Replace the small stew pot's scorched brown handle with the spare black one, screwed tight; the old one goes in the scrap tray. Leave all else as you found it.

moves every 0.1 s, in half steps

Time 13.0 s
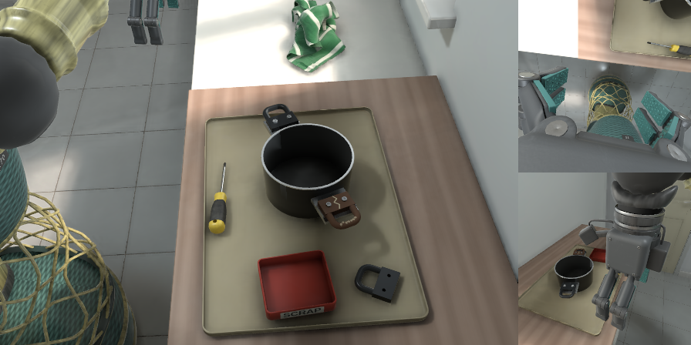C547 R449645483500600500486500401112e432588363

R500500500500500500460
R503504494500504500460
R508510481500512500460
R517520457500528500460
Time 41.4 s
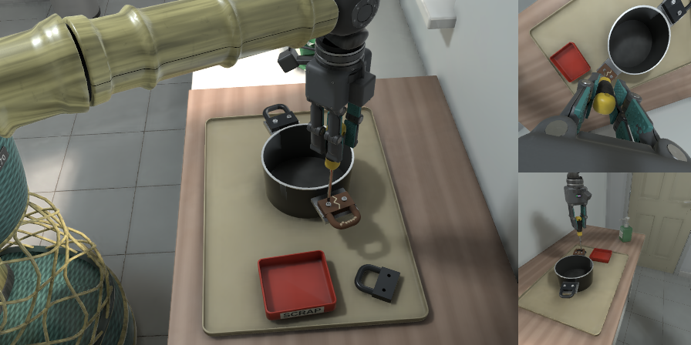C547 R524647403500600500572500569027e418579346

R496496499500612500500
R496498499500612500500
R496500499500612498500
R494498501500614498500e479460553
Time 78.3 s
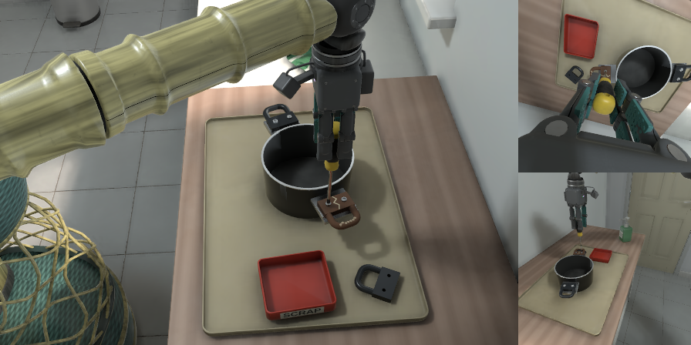C547 R524647403501600499484501599027e422589338

R502506502500392502500
R501506504500392502500
R501506504500394502500
R500506502500394502500
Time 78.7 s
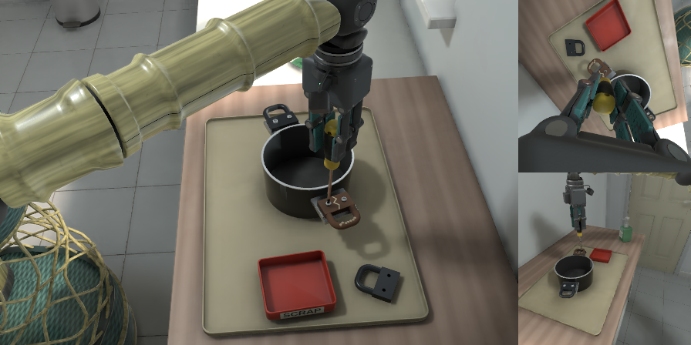C547 R524647403500600499418501557027e425596334

R498506502500394502500
R498506502500394502500
R498506502500394502500
R498506502500394502500
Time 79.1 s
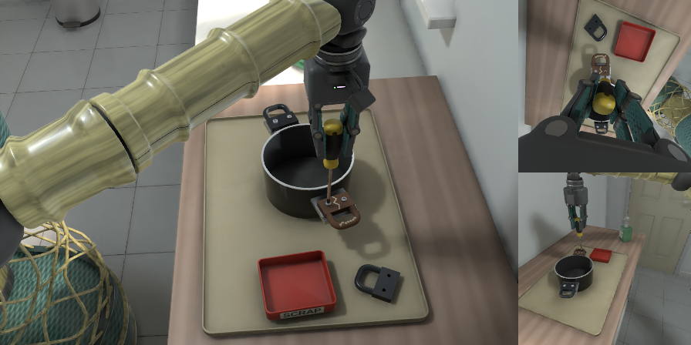C547 R523647404500600499402500481027e428602332

R498506502500394502500
R498506500500398500500
R498506500502434500500
R500506500502474502500
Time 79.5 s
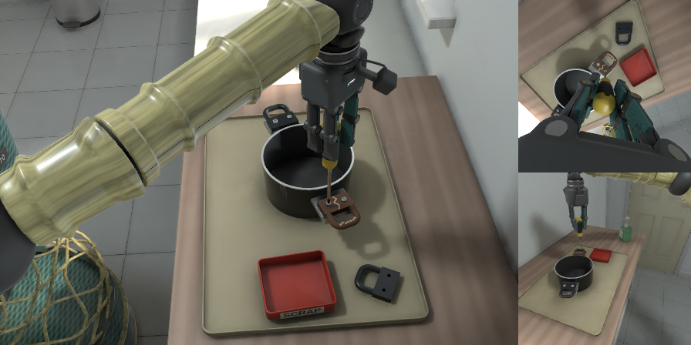C547 R523647404501600500435500424027e429607330

hold
hold
R498496502500486500500
R498490500500472500500
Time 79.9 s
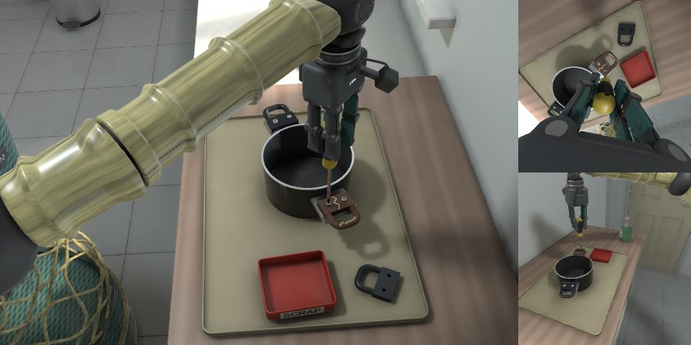C547 R523647404500600500440500420027e430607330

R500488500500476500500
R500490500500494500500
R500496502500536500500
R500498502500580500500
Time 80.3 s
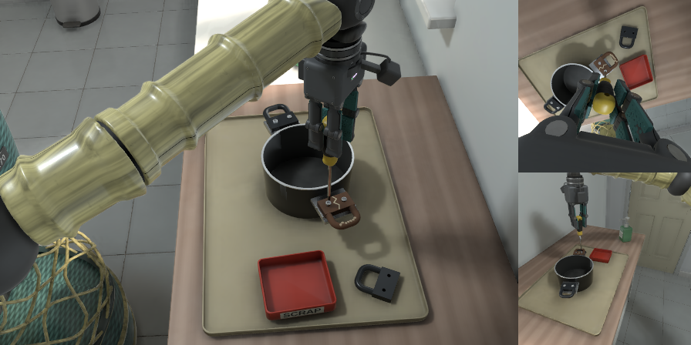C547 R523645404500600500439500421027e430606331

R502498500500600500500
R502498500502606498500
R502500500502608498500
R502498498500608500500
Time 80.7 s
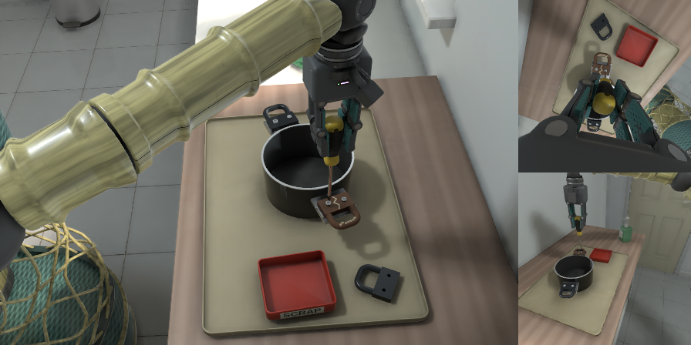C547 R524645404500600500401500487027e427601332

R502498498500608500500
R500498498500608500500
R500498498500608498500
R500498498500606498500
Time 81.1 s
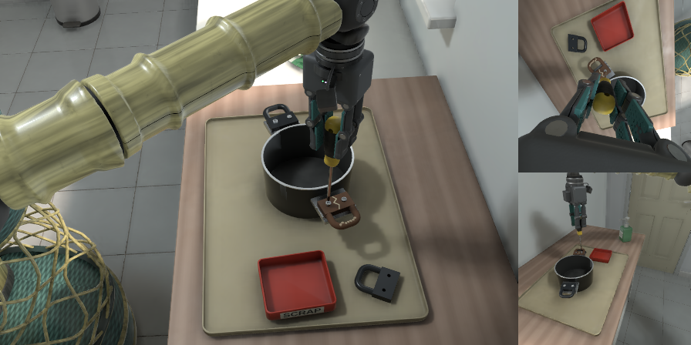C547 R524645403500600500422500563027e425595335

R498498498500608500500
R498498498500608500500
R498500498500608498500
R498498498500608498500
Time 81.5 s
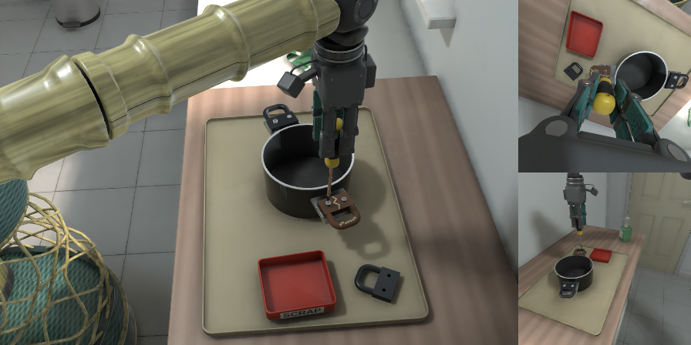C547 R524645403500600500493500600027e422588338

R498498498502608500500e481462525
R498498498502608500500
R496498501500606498500
R496498501498608500500
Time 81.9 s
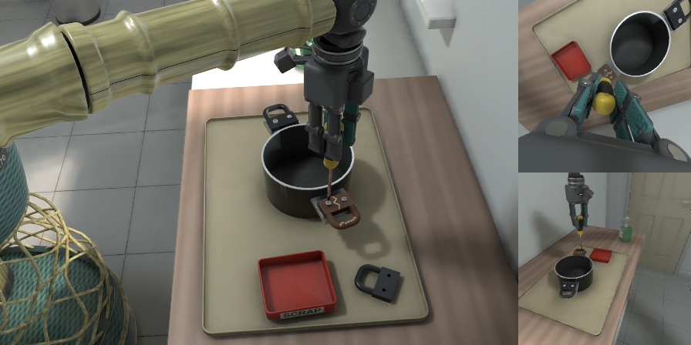C547 R523645402500600500567500574027e418580344

R496498501500610500500
R498500502500612500500
R496500503500614500500
R497498504500612498500
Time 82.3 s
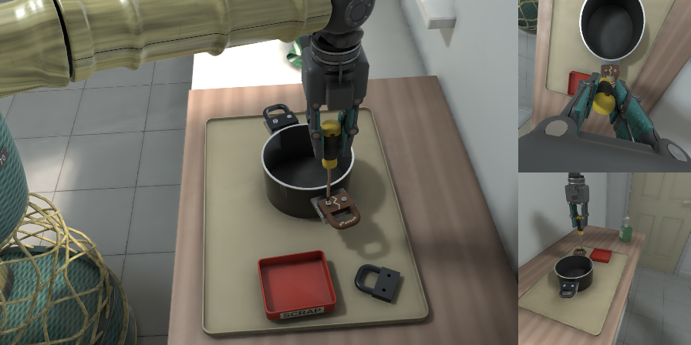C547 R523646403500600500600500499027e414573352

R499500504500606498500
R500498502500592500500
R500498500500554500500
R500500500500518500500
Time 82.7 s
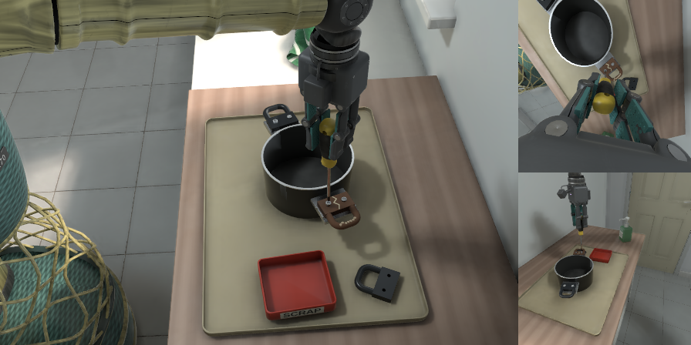C547 R522646403500600500580500439027e412567360

hold
hold
hold
hold
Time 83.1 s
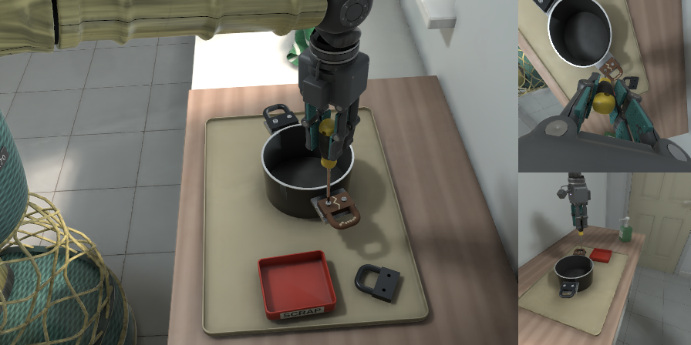C547 R522646403500600500579500439027e412567360

R500506500500492500500
R500514502500480500500
R500512502500464500500
R500504500500450500500
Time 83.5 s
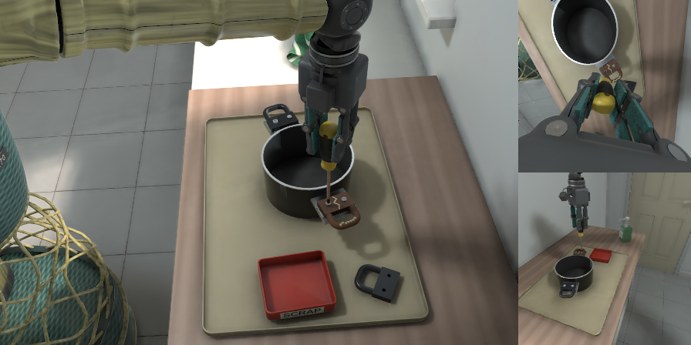C547 R522647403500600500590500456027e413569358

R500504498500442500500
R500504498500442500500
R500504498500442500500
R500504500500442502500
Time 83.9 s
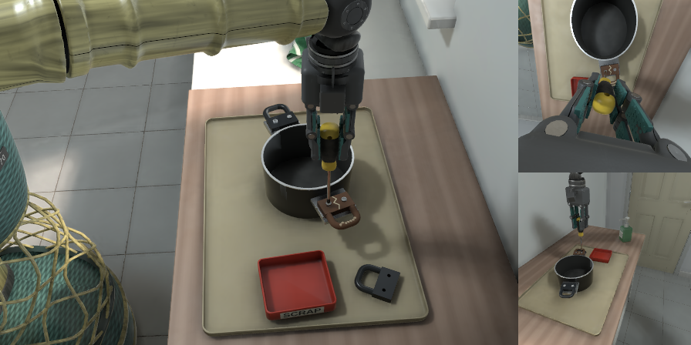C547 R522647403501600500600499498027e414572352

R502504500500442502500
R502504500500440502500
R500504500500440500500
R500504500500442500500
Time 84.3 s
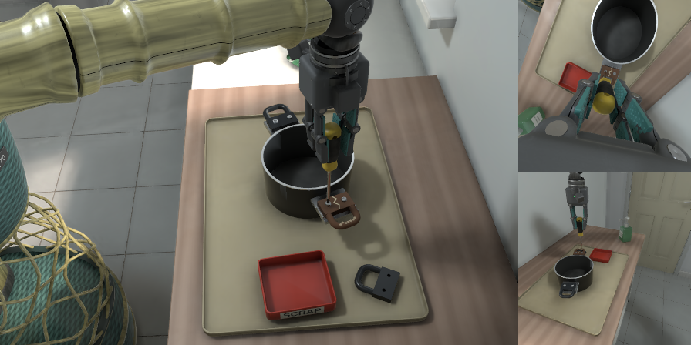C547 R523647403500600500591500541027e416577347

R502504500500442500500
R502504500500442502500
R502504500500442502500
R502504500500440500500
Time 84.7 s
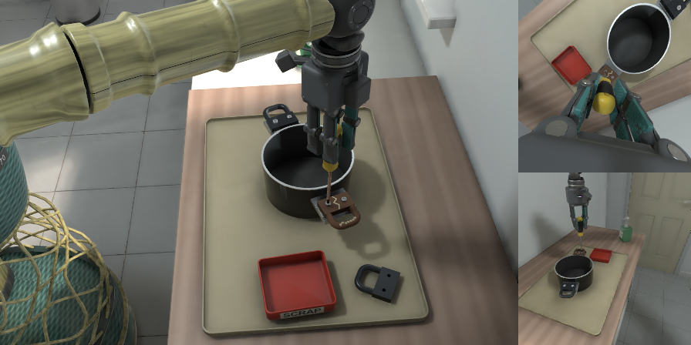C547 R523647403500600499565500576027e419581343

R500504500500440500500
R502504500500442500500
R502504500500442502500
R502504502500438502500
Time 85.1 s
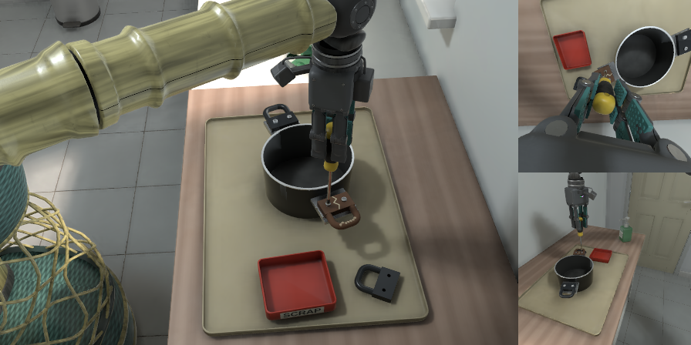C547 R523647402500600499526501596027e420585340

R502504502500420500500
R500504502500400500500
R500504502500392502500
R503504504500394502500
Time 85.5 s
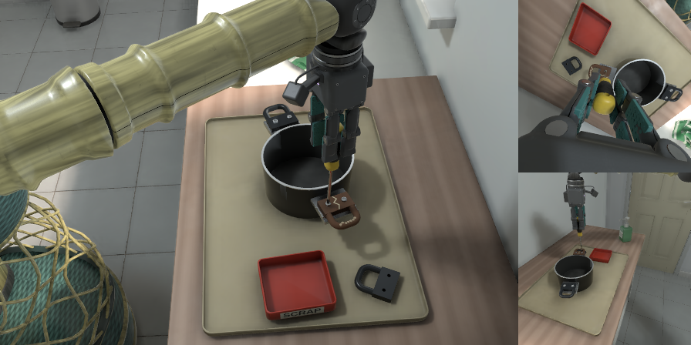C547 R524647403500600499455501589027e423592336

R501504504500394502500
R501504504500392500500
R501504504500392502500
R499504504500394502500
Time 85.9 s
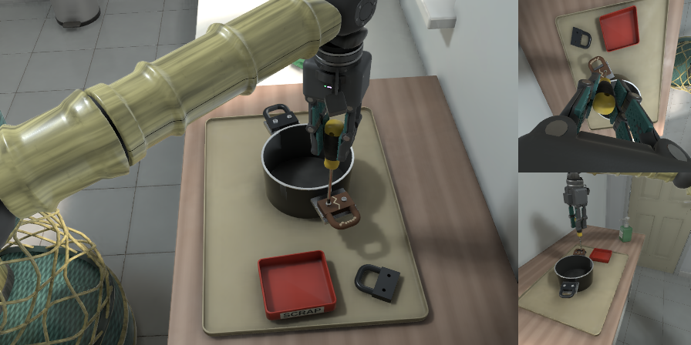C547 R524647403500600499405500530027e426598334

R499504504500394502500
R496504503500394502500
R498504502500394502500
R498504502500394502500
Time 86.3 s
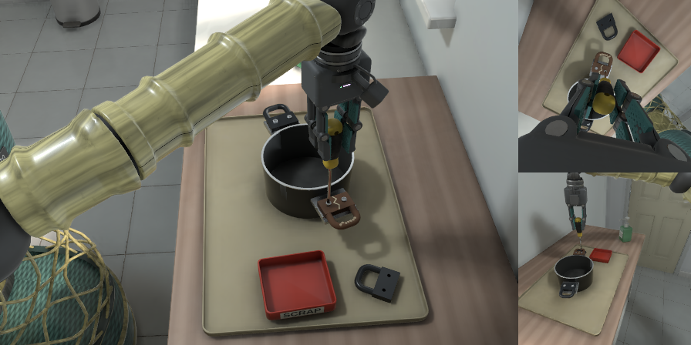C547 R523647404500600499412500453027e429604331

R498502502500398500500
R498502502500434500500
R498502502502474500500
hold
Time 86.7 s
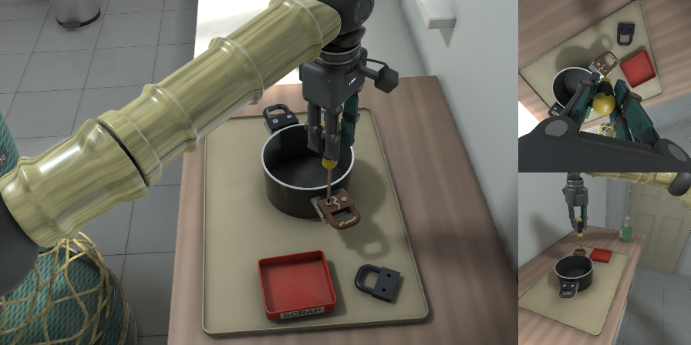C547 R523647404500600499437500423027e430607330

hold
R498494500500468500500
R498486502500440500500
R498484500502454500500
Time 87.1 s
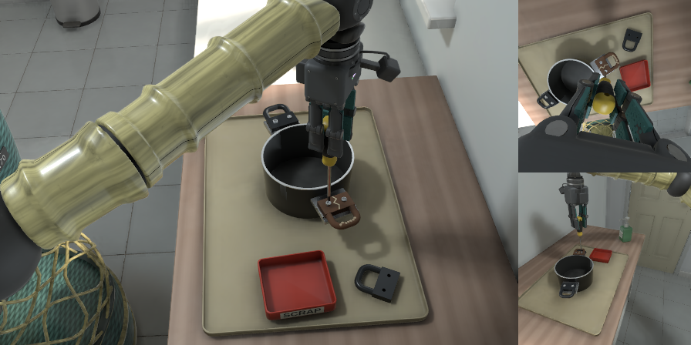C547 R523645404500600500459500409027e430608330

R500490500500492500500
R502494502500544500500
R504496503500586500500
R506496503500604500500
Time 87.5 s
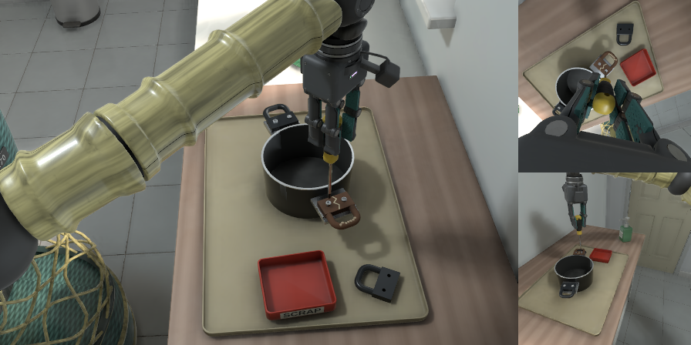C547 R524644404500600500427500432027e430606331

R508496501500606500500
R510498503502606500500
R512498502500608498500
R512498502500608498500
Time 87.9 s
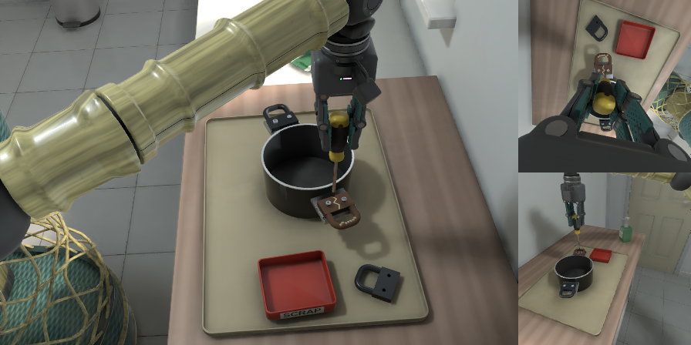C547 R526644404500600500400500506027e429601335

R512500502500608498500
R512502502502608500500
R510504503500608500500
R510504503500606498500
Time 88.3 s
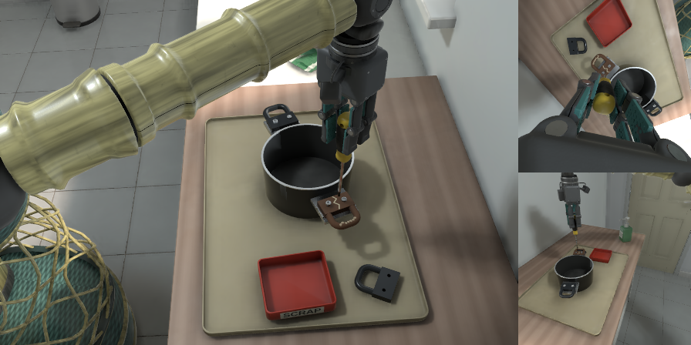C547 R529645405499600500436500577027e428596340

R508504503500608498500
R506504501500608498500
R504504499500608500500e489468524
R500504500502608500500
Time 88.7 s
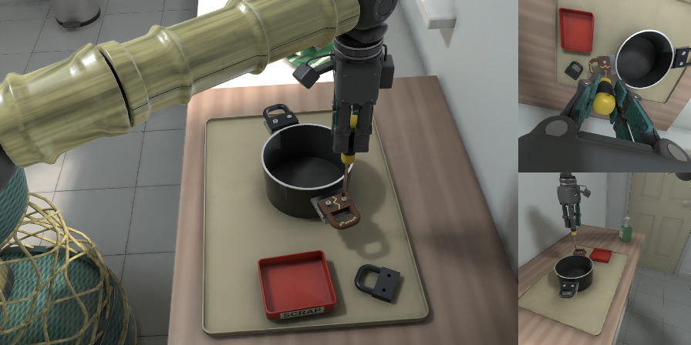C547 R530646405500600500512500599027e426590344

R498502502500602498500
R498500500500594498500
R498498500500568500500
R498498500500530500500
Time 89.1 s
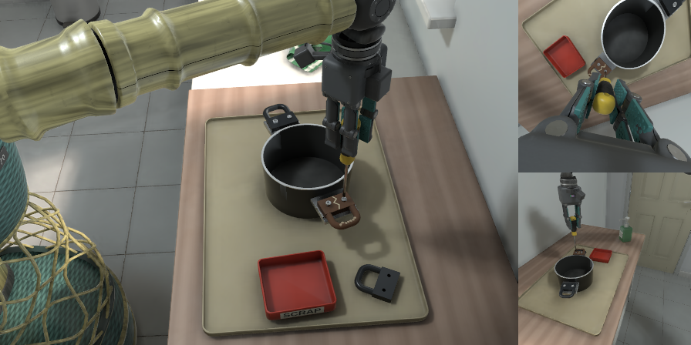C547 R530647405500600500566500575027e424584348

hold
R500498500500500500500
hold
hold
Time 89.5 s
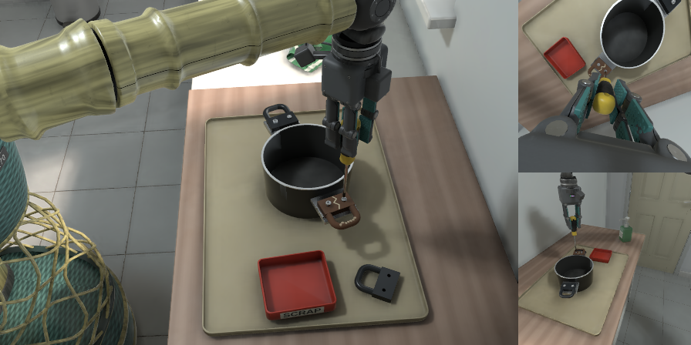C547 R530646405500600500566500575027e424584348

R500500502500498500500
R500508502500492500500
R500516502500478500500
R500512500500444500500
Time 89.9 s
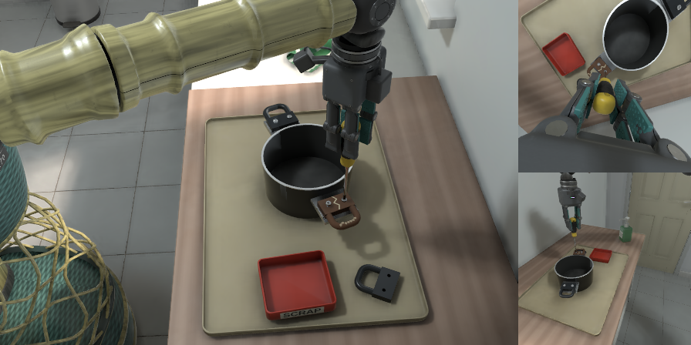C547 R530648405500600500555500583027e424585348

R500506502500412502500
R502506500500400502500
R504506499500396502500
R502506502500394502500
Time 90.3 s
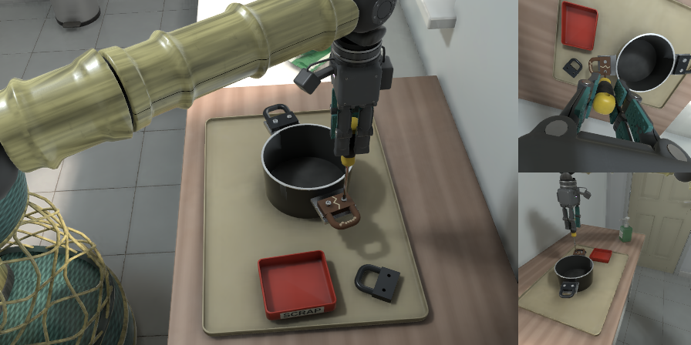C547 R530648405500600499484501599027e427591344

R502506502500396502500
R502506502500396502500
R502504502502394502500
R500504502502394500500
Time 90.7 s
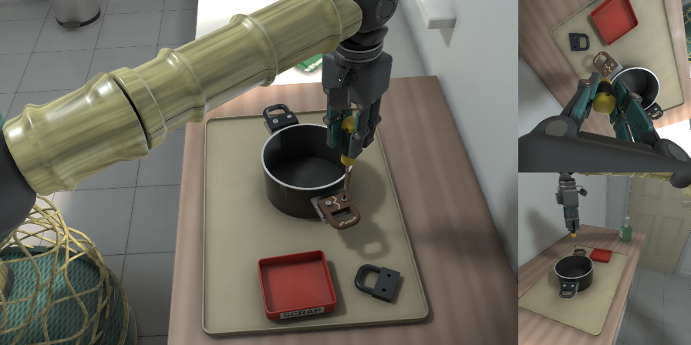C547 R531648406500600500419500558027e430598341

R501504504500396500500
R501504504500396500500
R501504504500394502500
R500504502500394502500
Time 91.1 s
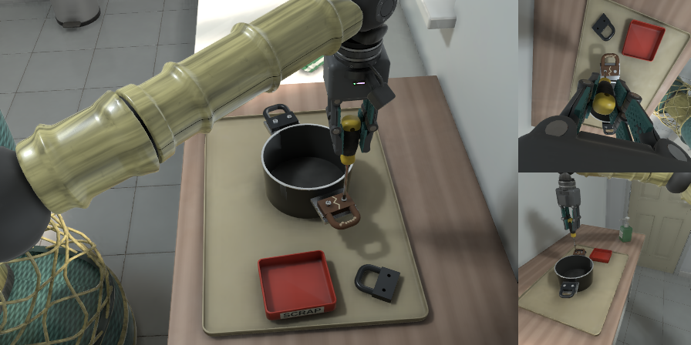C547 R530648406500600499401500483027e432603339

R498504502500396500500
R498504502502396500500
R498502502502400500500
R500496502502420500500
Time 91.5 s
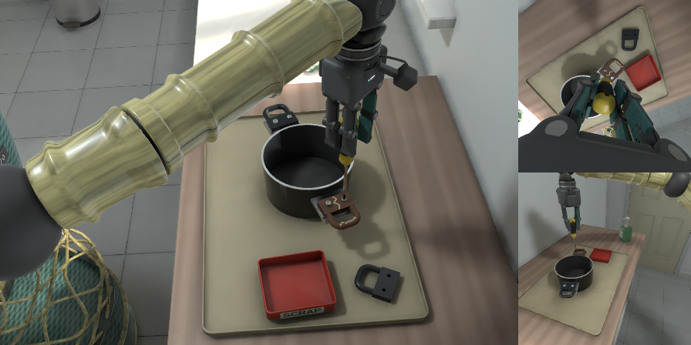C547 R530648406500600499439499421027e434608337

R500488502502452500500e498496500
R500488502502516500500e485462510
R500492500500576500500e482454514
R502496500500602498500
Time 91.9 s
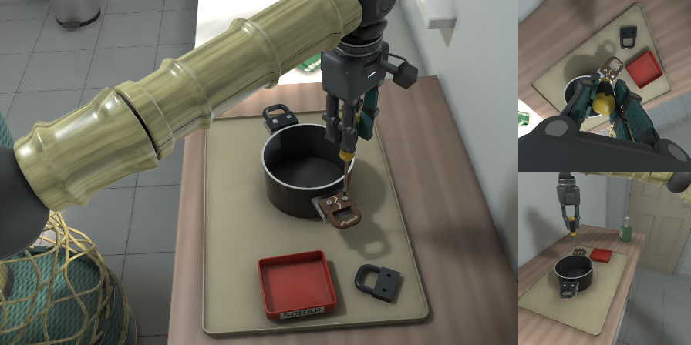C547 R530646407500600500421500438027e432603339

R504500497500608498500
R502500498500608500500
R500498500502606500500
R500498500502606498500
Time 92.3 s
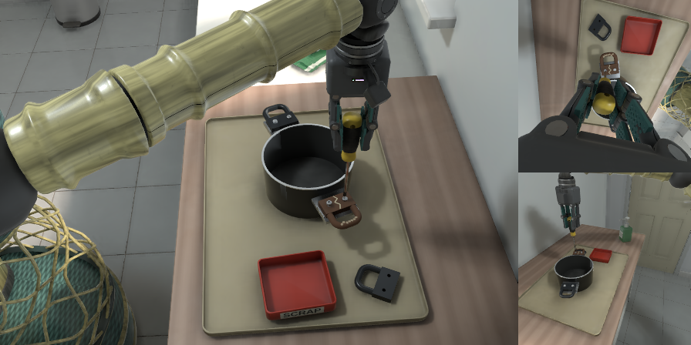C547 R531647406500600500401500515027e430597341

R499498496500608500500
R499498496500608500500
R500498498500608500500e484466518
R498498498500608498500
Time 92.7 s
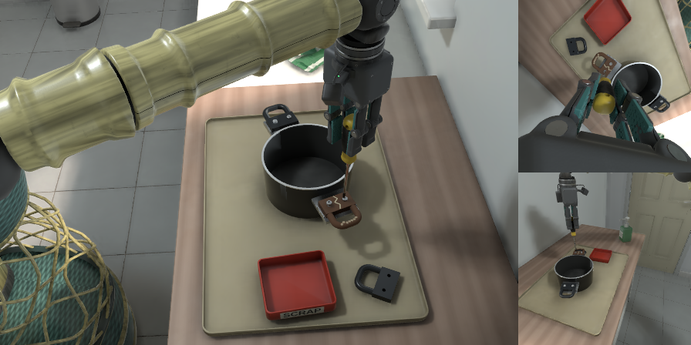C547 R531647405500600500443500582027e427591344

R498498498500608498500
R498498498500606500500
R498500498500606500500
R496498501500608500500
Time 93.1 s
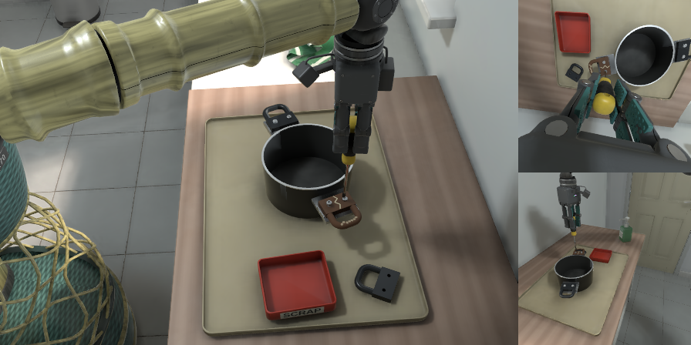C547 R530647405500600500520500598027e424585349

R496498501500594498500
R498498500500574498500e491484511
R498500500500548500500
hold
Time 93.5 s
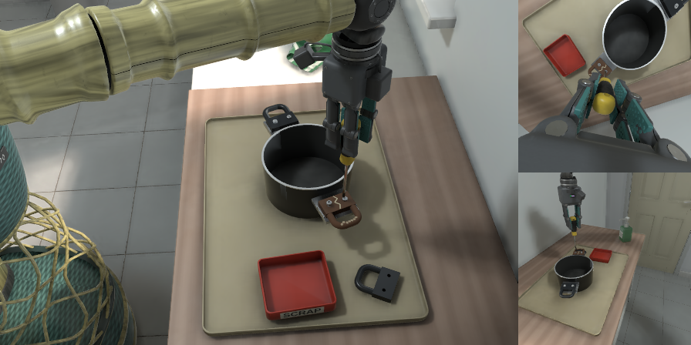C547 R530647405500600500563500578027e422581352

R500498500500504500500
hold
R500498500
hold
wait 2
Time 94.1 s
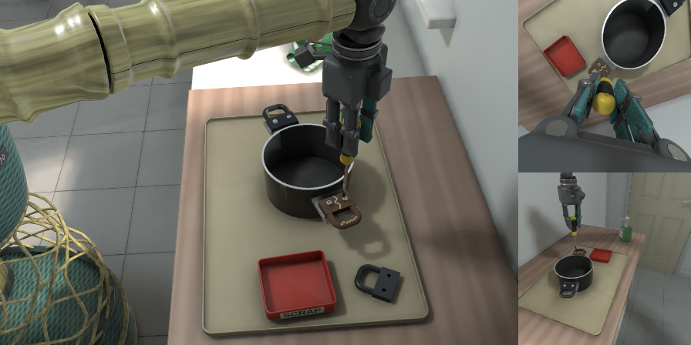C547 R530647405500600500563500577027e422581352

R500500502
R502502502
R502508502500492500500
R500514502500476500500
R500510502500440500500
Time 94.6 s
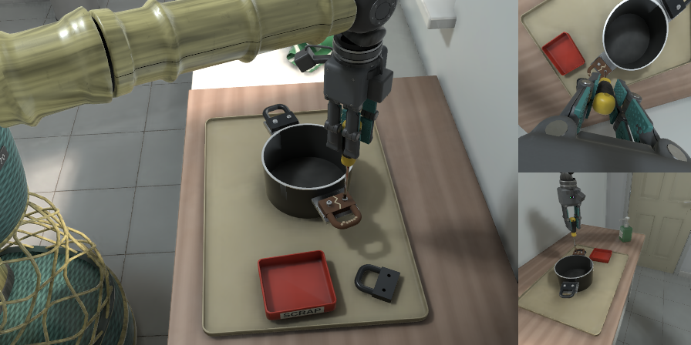C547 R530648405501600500557500582027e423582351

R500504502500408502500
R502504502500394502500
R502504500500392502500
R502504502502392502500
